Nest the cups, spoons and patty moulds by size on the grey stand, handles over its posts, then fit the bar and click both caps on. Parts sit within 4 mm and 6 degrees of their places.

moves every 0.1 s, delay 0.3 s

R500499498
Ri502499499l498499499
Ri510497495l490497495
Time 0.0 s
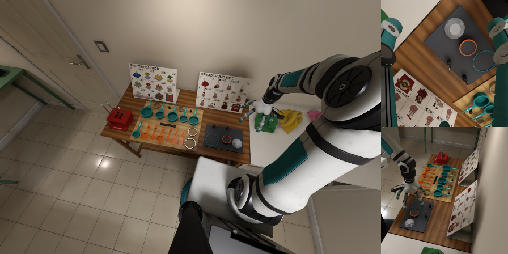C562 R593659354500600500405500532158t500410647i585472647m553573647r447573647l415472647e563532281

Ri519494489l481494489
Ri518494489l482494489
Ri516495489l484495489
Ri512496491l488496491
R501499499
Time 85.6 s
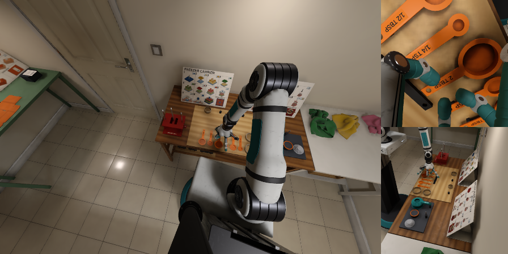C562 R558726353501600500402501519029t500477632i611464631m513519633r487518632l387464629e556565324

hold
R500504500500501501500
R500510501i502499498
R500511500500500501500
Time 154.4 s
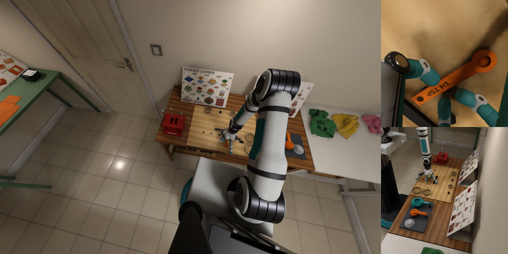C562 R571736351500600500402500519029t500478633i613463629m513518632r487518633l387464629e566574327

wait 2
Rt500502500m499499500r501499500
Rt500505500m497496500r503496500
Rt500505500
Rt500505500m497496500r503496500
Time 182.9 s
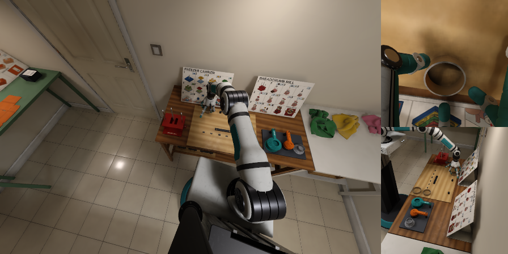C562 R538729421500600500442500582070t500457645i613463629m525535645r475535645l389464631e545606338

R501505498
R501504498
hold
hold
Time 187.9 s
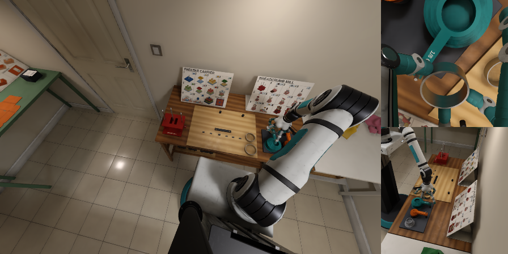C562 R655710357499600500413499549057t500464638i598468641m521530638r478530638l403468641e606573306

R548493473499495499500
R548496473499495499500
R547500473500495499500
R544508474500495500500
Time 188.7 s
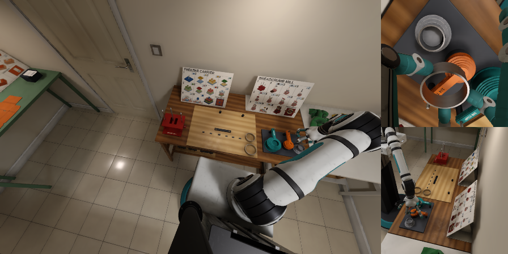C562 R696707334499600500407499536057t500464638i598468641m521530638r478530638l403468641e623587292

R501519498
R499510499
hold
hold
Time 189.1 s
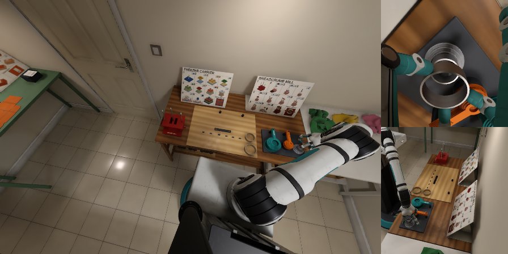C562 R705718329499600500405499530057t500464638i598468641m521530638r478530638l403468641e628601290

hold
Rm499497499r503498499
hold
R497499500
hold
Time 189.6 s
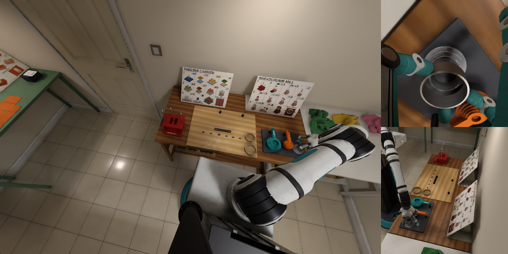C562 R705721329500600500405500530057t500464638i598468641m521530638r478530638l403468641e629603290

hold
R499498500
hold
hold
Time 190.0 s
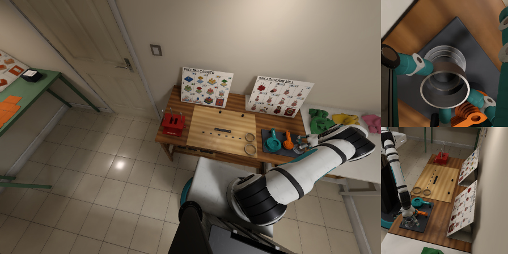C562 R705721329500600500405500530057t500464638i598468641m522530638r479530638l403468641e628603290

R499500499501500500500
R500502499502500501500
R500503499
R499504499501499500500
R498505499
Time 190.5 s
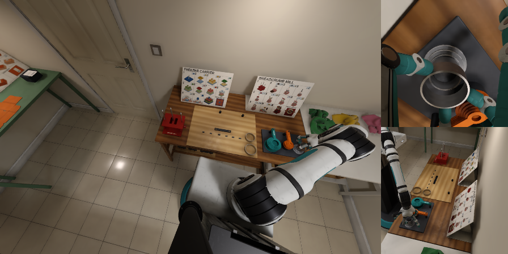C562 R705722329500600501405499530057t500464638i598468641m522530638r479530638l403468641e629603290

R498507499
R499508500
R499509500
R499508500
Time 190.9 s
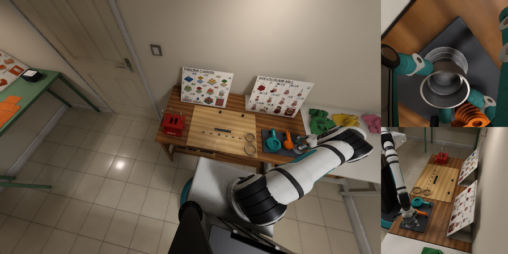C562 R705724329499600502404498529057t500464638i598468641m522530638r479530638l403468641e629605290

R499506499
R499504499
R498504499
hold
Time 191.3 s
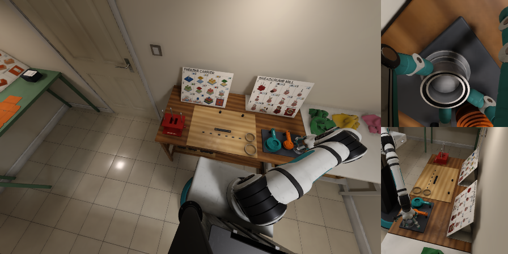C562 R705728329499600502404499529057t500464638i598468641m522530638r479530638l403468641e629609290

R499499500
hold
hold
Rt500503499m498498499r501498499
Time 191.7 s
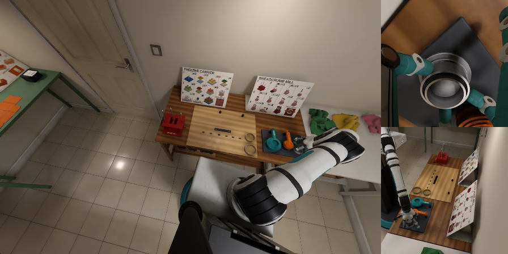C562 R705730329499600502404499529057t500464638i598468641m522530638r479530638l403468641e629610290

Rt500501500m499499500r500499500
Rt500500501m500500501r500500501
Rt500499501m501501501r500501501
Rm501501502r500501502
Rt500499502m501501502r499501502
Rt500498503m502502504r498502504
Rt500495506i504499497m503504506r496505506l496499497
Rt500491506i509497493m505507505r495507505l491497494
Rt500491504i511496492m505506503r495506503l488496492
Ri509497493m503504501l490497492
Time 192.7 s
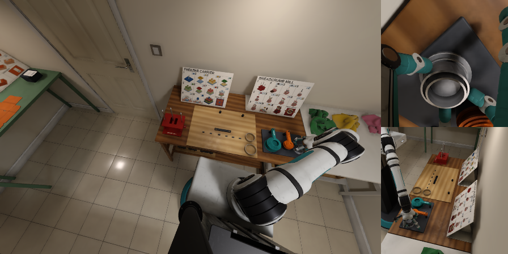C562 R705730329499600502404499529062t500462641i598468641m523532642r478532642l403468641e629610290

Rt500497500i506498495l493498495
Ri504499497r499501500
Rl497499498
hold
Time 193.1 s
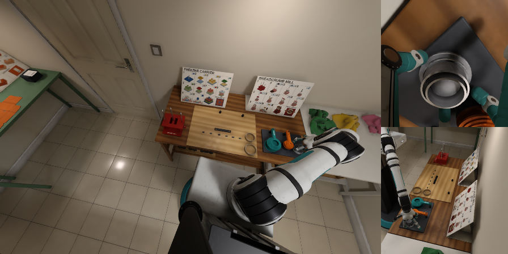C562 R705730329499600502404499529080t500452647i609465633m529539647r472539647l391465633e629610290

Ri500500499
hold
R499495499i503499497l499500499
R499489499i502499498
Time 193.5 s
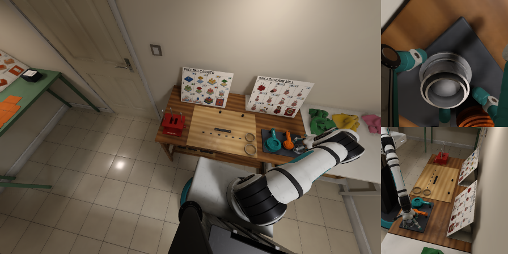C562 R705730329499600502404499529082t500451647i612464630m529539647r471540647l387463629e629610290

R498480499
R496474500i503499497
R488468503500498500500l498499498
R477467506500496500500
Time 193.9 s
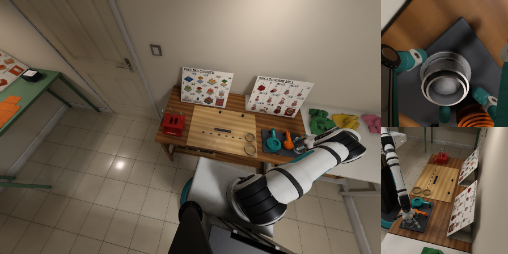C562 R705728329499600502404499529082t500451647i610464632m529539647r471540647l388464630e629609290

R463473509499495500500i503499497
R453483512499494500500l500500499
R448493514500494500500
R447499513500494500500l500500499
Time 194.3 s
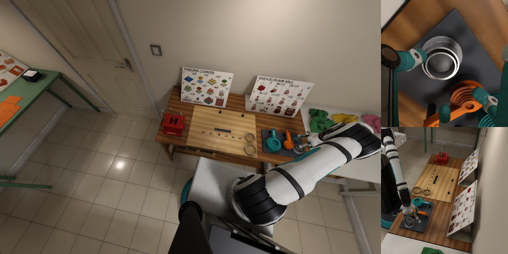C562 R700716331499600502404499526082t500451647i611464631m529539647r471540647l388464630e626594290

R447502513499494500500l498499498
R447503514499495500500l498499498
R447503514500495501500
R448503513500494501500l496499496
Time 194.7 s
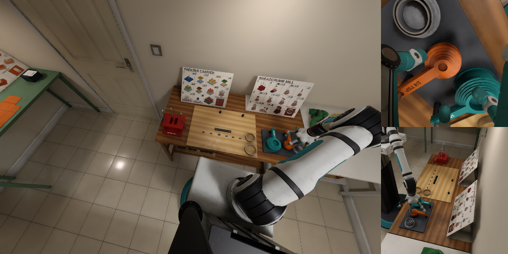C562 R680712336500600502402500518082t500451647i611464631m529540647r471540647l391464632e618579295

R448503513500494500500l496499496
R447504513500494500500
R447504514500495500500
R448504513500495500500
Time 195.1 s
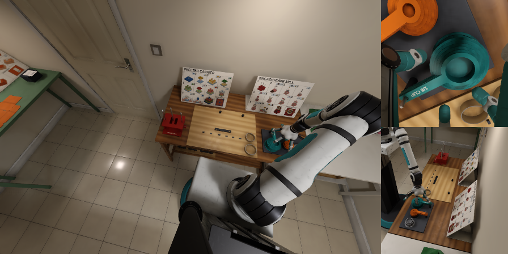C562 R657714343500600501400500510082t500451647i611464631m529540647r471540647l391464632e609571301

R451506513500494501500
R454510511500494501500
R464515509500495500500
R474518506500495500500
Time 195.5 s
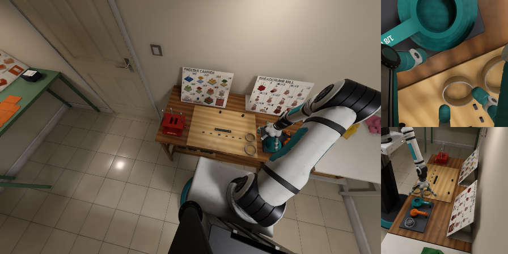C562 R635716349501600500400501502082t500451647i611464631m529540647r471540647l390464632e599567307

R486517502500496501500
R495513500
R499507499500499500500
hold
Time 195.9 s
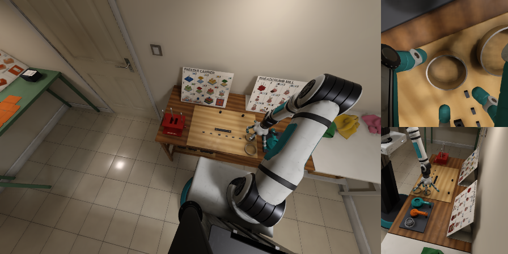C562 R619722353501600500400501493082t500451647i611464631m529540647r471540647l390464632e593569314

hold
hold
hold
R501500499
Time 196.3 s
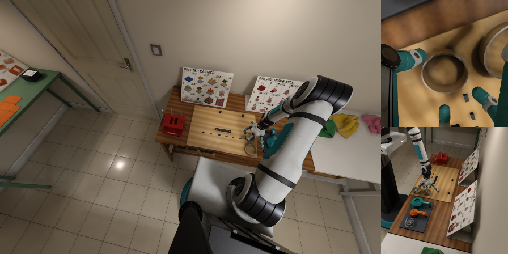C562 R618726354500600500400500491082t500451647i611464631m529540647r471540647l390464632e593572315

R502500499
hold
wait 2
R500504499501500500500
R500509498
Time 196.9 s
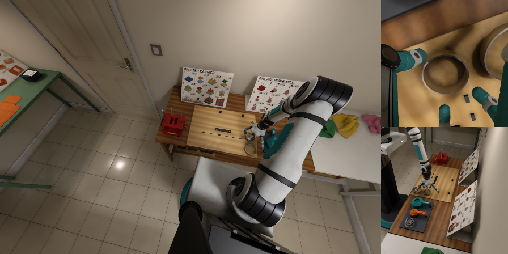C562 R618726354500600500400500491082t500451647i611464631m529540647r471540647l390464632e593572315

R500511498
R500509500
R499508499500500501500
R499507499
R500505499
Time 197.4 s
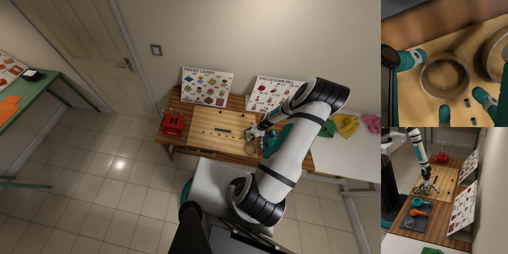C562 R618729353500600500400500491082t500451647i611464631m529540647r471540647l390464632e594575316

R500504499
hold
R500500499
hold
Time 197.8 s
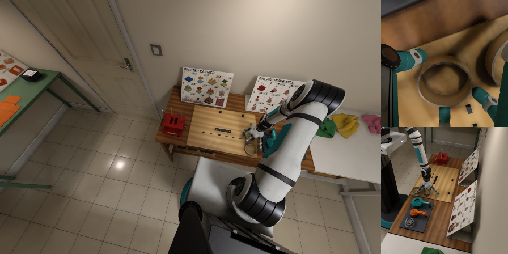C562 R618733353499600500400499491082t500451647i611464631m529540647r471540647l390464632e595578317

hold
Rt500504500i501500498m498497500r502497500l497499497
Rt500507498m496494498r504494498
Rt500510494m494492494r506492494
Rt500511490i503499497m493491490r506491490
Rt500504498m499499500r501499500
